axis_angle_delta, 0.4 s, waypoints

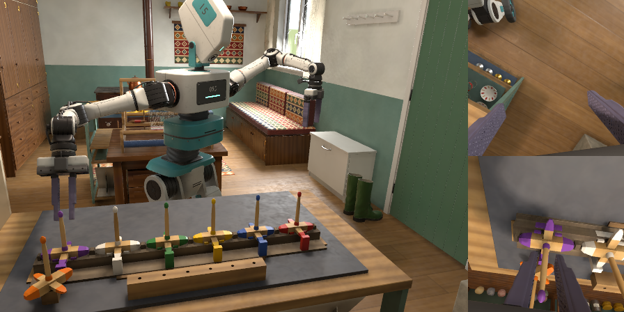R 237 -761 150, 38 -31 -87, 64 77 0, 26. L 440 419 259, 0 0 -100, 0 100 0, 128. Base. Camera 1126 -1213 630, -55 78 -31, 81 58 3

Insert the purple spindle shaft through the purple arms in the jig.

right position: -7.1 5.8 2.0; rotation: 0.64 0.77 0.01 15.8
left position: 0.0 0.0 0.0
base: 0.0 0.0 0.0
